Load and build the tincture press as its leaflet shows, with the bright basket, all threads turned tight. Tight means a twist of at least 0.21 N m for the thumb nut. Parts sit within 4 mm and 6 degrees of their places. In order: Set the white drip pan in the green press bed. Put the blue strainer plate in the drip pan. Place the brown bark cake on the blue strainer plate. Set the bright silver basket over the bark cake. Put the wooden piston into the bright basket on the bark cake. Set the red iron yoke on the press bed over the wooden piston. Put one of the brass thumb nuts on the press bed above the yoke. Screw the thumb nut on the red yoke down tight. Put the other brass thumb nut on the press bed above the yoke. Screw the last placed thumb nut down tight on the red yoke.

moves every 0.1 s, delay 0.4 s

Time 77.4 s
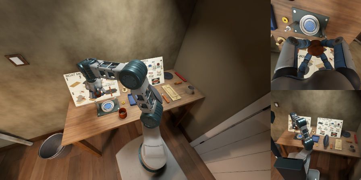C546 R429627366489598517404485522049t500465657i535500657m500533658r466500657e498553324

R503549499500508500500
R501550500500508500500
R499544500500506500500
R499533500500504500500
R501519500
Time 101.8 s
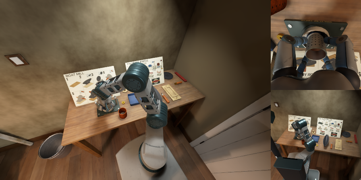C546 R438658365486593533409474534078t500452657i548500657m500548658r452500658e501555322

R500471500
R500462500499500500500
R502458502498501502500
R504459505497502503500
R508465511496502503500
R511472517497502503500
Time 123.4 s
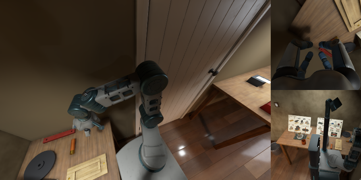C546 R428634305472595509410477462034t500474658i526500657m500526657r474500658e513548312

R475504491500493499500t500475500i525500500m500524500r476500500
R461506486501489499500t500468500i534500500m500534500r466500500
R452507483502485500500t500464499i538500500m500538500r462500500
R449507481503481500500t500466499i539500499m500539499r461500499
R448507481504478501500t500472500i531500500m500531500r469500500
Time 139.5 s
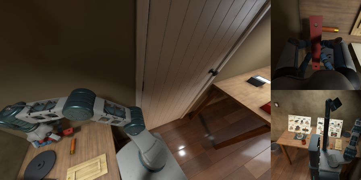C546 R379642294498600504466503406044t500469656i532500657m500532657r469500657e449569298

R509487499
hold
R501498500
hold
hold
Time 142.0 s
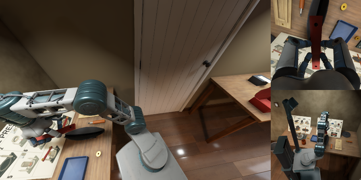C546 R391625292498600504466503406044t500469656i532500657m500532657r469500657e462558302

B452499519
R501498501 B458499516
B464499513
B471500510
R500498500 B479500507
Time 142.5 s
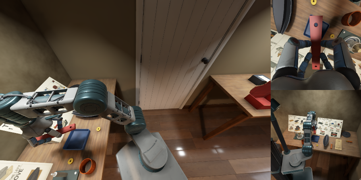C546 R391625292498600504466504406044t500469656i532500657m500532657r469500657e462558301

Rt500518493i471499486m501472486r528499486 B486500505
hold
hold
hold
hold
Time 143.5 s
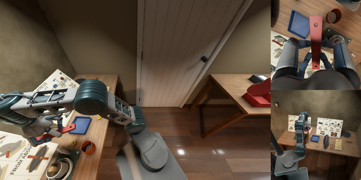C546 R391625292498600504466503406044t500469656i532500657m500532657r469500657e463558298

R503501467500476500500i471499486m501472486r528499486
R503501466499470500500i471499486m501472486r528499486
R503502468499466500500i471499486m501472486r528499486
R503501471500465500500i471499486m501472486r528499486
R503501471500466500500t500517493i471499486m501472486r528499486
R503503470500467500500i471499486m501472486r528499486
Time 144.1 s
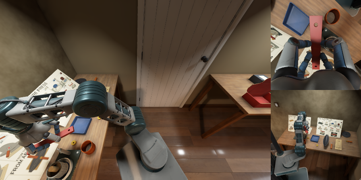C546 R392626283498600504485504401044t500469656i532500657m500532657r469500657e464558296

R503507469500469500500i471499486m501472486r528499486
R503510469500472501500i471499486m501472486r528499486
R503513477499481501500i471499486m501472486r528499486
R502513487499490500500i471499486m501472486r528499486
R501508496500496500500i471499486m501472486r528498486
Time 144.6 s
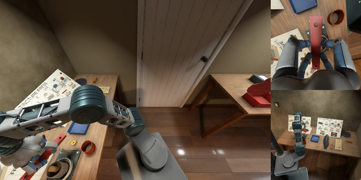C546 R393628267496600502547503412044t500469656i532500657m500532657r469500657e463558290

R501502498i471498486m501472486r528498487
Ri471498486m501472486r528498487
Ri471498486m501472486r528498487
R500498501i471498486m501472486r528498486
Ri471498486m501472486r528498486
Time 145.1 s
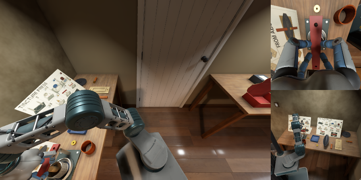C546 R394635257496600500572503430044t500469656i532500657m500532657r469500657e462559286

Ri471498486m501472486r528498487
R500497501i471498486m501472486r528498487
Ri471498486m501472486r528498486
Ri471498486m501472486r528498486
R501498500i471498486m501472486r528498486
Ri471498486m501472486r528498487
R501499500t500517494i471498486m501472486r528498487
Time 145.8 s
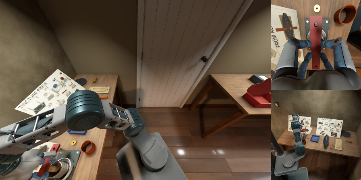C546 R394635257496600500571504430044t500469656i532500657m500532657r469500657e462559286

R501501501i471498486m501472486r528498487
R501503501501500500500i471498486m501472486r528498486
R500504501i471498485m501472485r528498486
R500504499t500517493i471498486m501472486r528498486
R500504500i471498486m501472486r528498486
R501503500i471498486m501472486r529498486
R501503500i471498486m501472486r529498486
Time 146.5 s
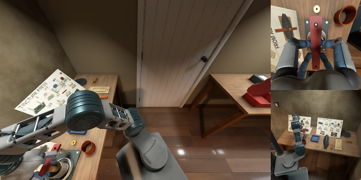C546 R394637257496600501571504430044t500469657i532500657m500532657r469500657e462559286

R501503500i471498486m501472486r528498486
R501504500i471498485m501472486r528498486
R501504500i471498485m501472486r529498486
R501504500i471498485m501472486r529498486
R500504500i471498486m501472486r529498486
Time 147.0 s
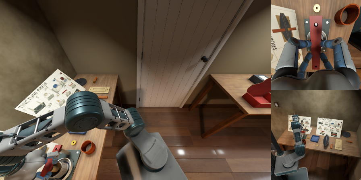C546 R394640257496600501571504430044t500469657i532500657m500532656r469500657e461560286

R500504500i471498486m501472486r529498486
R501503500i471498486m501472486r528498486
R501503501i471498485m501472486r528498486
R501502501i471498485m501472486r528498486
R501502500i471498485m501472486r528498486
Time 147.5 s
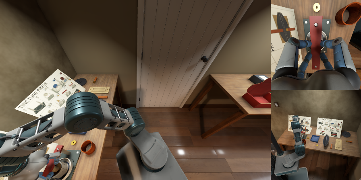C546 R394643257496600501571504430044t500469657i532500657m500532656r469500657e460560286

R500498500i471498486m501472486r529498486
Ri471498486m501472486r528497486
Ri471497486m501472486r529497486
Ri471497486m501472486r528497486
Ri471497486m501472486r528497486
Ri471497486m501472486r528497486
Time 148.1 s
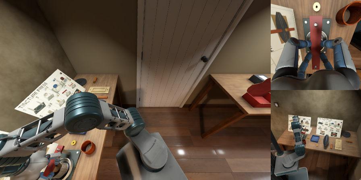C546 R394644257495600501571504430044t500469657i532500657m500532656r469500657e460561286

R501500500t500515494i473498488m501474488r526498488
Rt500507498i488499496m501488496r512499496
Rt500499500i501500500m500501500r499500500
Rt500497500i502500500m500503500r497500500
Rt500496500i504500500m500504500r496500500
Rt500496500i504500500m500504500r496500500
hold
R500500501m500501500
Rt500499500m500501500r499500500
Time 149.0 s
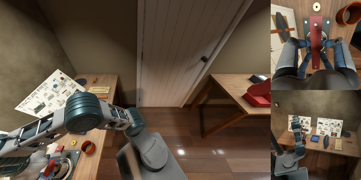C546 R394644257495600501571504430049t500466657i534500657m500534657r466500657e460560286

Rt500499500i501500500r499500500
Rt500498500m500501500r498500500
Ri501500500m500501500
Ri501500500
hold
R500494500
R500486500
R501478501499500501500
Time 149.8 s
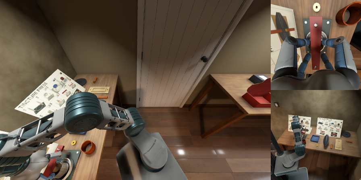C546 R394644257496600501571504430059t500461657i539500657m500539657r461500657e460560286

R501474504499500503500
R500474515499501504500
R500479527498501505500
R500486540
R501492549498500501500
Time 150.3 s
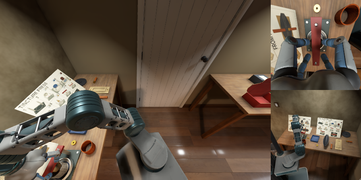C546 R394637257494600500571504430059t500460657i539500657m500539657r460500657e462559286

R500498549497501499500
R500504545497501498500
R499513537497501496500
R499521530497500493500
R499530522497500493500
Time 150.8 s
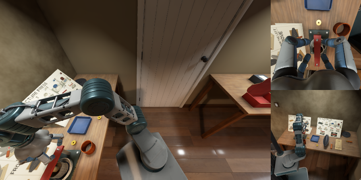C546 R394629276489599497570506429059t500460657i539500657m500539657r460500657e469555296

R499538516498500495500
R500544509499500497500
R500547504
R500541500
R500530499500500501500
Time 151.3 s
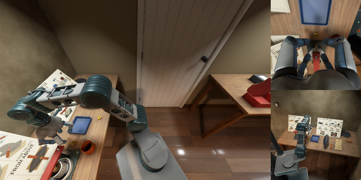C546 R394640292498600492570495429059t500460657i539500657m500539657r460500657e466558305

R501517500
hold
hold
hold
hold
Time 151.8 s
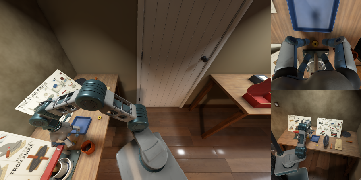C546 R394660294500600491570493429059t500460657i539500657m500539657r460500657e459564306

R500500500
hold
R499500499
hold
R500500499
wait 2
Rt500508500i492500500m500493500r508500500
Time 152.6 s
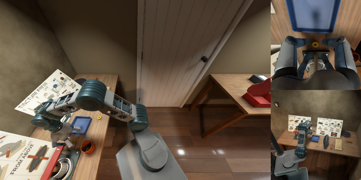C546 R394661294500600491570494429059t500460657i539500657m500539657r460500657e458565306

Rt500503499i495500499m500495499r505500499
Rt500501500i499500500m500500501r501500500
Rt500504500i496500500m500497500r504500500
Rt500503501m500497501
Rt500504500m500496500
Rt500504500i496500500m500496500r504500500
Rt500507498i490500497m500490497r510500497
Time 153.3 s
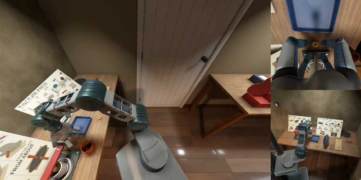C546 R394661293500600491570494429052t500464657i535500657m500535657r465500657e458565306

Rt500501500i499500500m500499500r501500500
Rt500505498i492500497m500492497r508500497
R500501500t500498501i503500501m500502501r498500501
R500503500t500503499i495500498m500495498r505500498
R500505499t500508497i487500495m500487495r513500495
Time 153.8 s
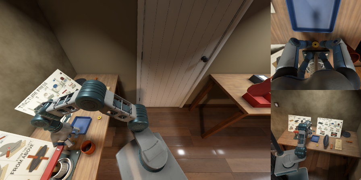C546 R394661293500600491570494429039t500471657i528500657m500529657r472500657e458565306

R500505498t500511496i483500493m500484493r516500493
R500505498t500496502i507500503m500507503r493500503
R500505499
R500506499
R500506498
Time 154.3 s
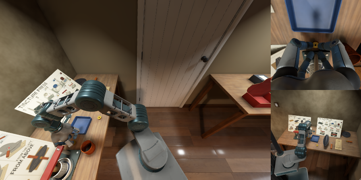C546 R394662293500600491570494429021t500478654i518500653m500518653r482500653e458565306

R500505498
R500505499
R500506500
R500506500
R500505500
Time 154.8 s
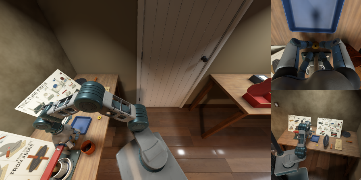C546 R393665292500600491570494429037t500472657i527500657m500528657r473500657e457566305

R500505500
R500506500
R500506500
R500506500
R500506500
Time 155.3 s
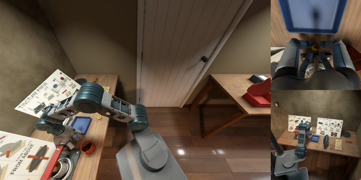C546 R393668292500600491570494429037t500472657i528500657m500528657r472500657e456567305

R500505500
R500504500
hold
R500500500
hold
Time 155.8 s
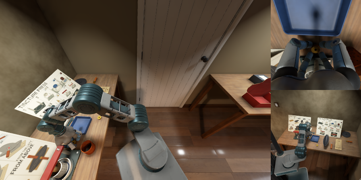C546 R393672292500600491570494429037t500472657i528500657m500528657r472500657e454569305

Rt500499501i501500501
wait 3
Rt500503500i497500500m500497500r502500500
Rt500505500i495500500m500496500r504500500
Rt500506500i495500500m500496500
Rt500505500i495500500m500496500r504500500
Rt500505500i495500500m500496500r504500500
Rt500500499i497500500m500501500r499500500
Rt500504498i495500498m500495498r504500498
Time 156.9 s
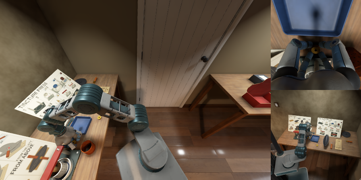C546 R393672292500600491570494429033t500474658i526500658m500526657r474500657e454569305

Rt500507496i490500495m500489495r510500495
Rt500509496i487500493m500485493r515500493
hold
Rm500487494r513500495
hold
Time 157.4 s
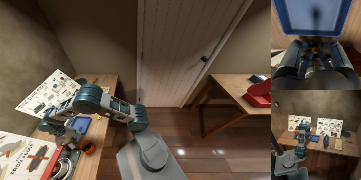C546 R393672292500600491570494429027t500478657i522500658m500524657r476500657e454569305

hold
R501492500
R501483500
R500471500
R500462500
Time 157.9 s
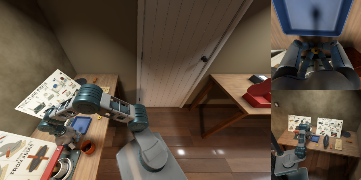C546 R393672292500600491570494429024t500480657i520500657m500523657r477500657e454569305

R500453499
R500448497
R500447493
R500450489500499499500
R500457482500497499500
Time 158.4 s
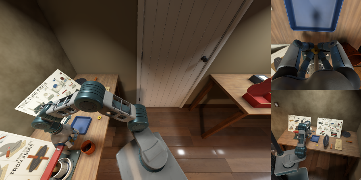C546 R393661292499600491570494429024t500480657i520500657m500523657r477500657e458565305

R500466475500495499500
R500475474500495499500
R500484477500497500500
R501498484500498500500
R501509491
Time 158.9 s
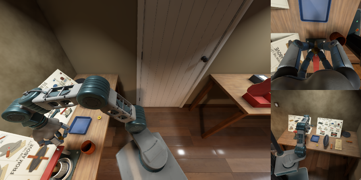C546 R393635287500600491571494430024t500480657i520500657m500523657r477500657e463558303

R500509497
hold
hold
Rm499487494r513501493
Rm499487494
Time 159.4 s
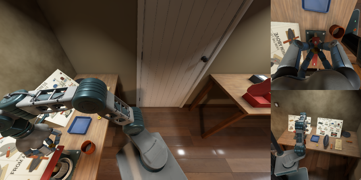C546 R394629277501600492575494434024t500480657i520500657m500523657r477500657e462557299

R500502500m499487494
R500505500t500507497m499487494
R500506500m499487494r513501494
R501505500m499487494
R501505500m498487494
R500505500499500500500m498487494r513501494
